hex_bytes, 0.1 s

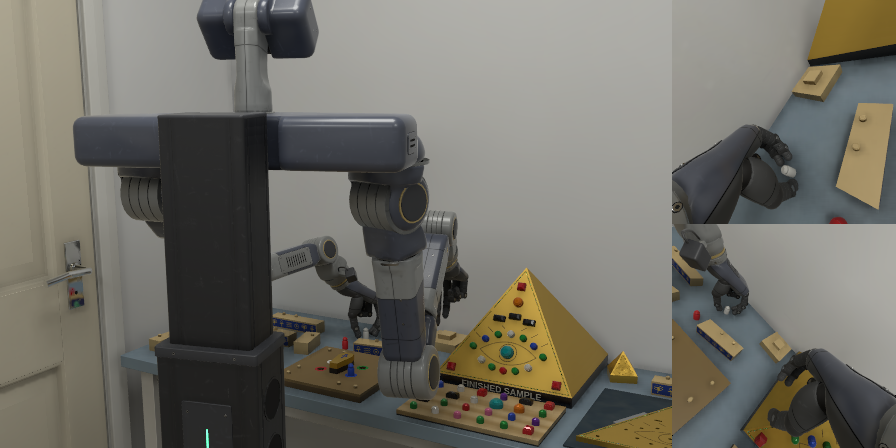R 207 492 1618, 0 100 0, 30 0 95, 40, tips 15 19 125, 23 74 125, 7 74 125, -10 40 66, -21 39 60. L 62 602 1855, 0 100 0, -88 0 -47, 26, tips 15 -26 124, 24 -67 126, 6 -67 125, -10 -40 66, -22 -39 60. Base. Camera 1423, 0 18 98, 100 2 0

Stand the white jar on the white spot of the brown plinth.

80080080080080080095A800800800800800800800800800800800800800800800800800800800800800C247FF7DF800800828800800820800800800800800800800800800800
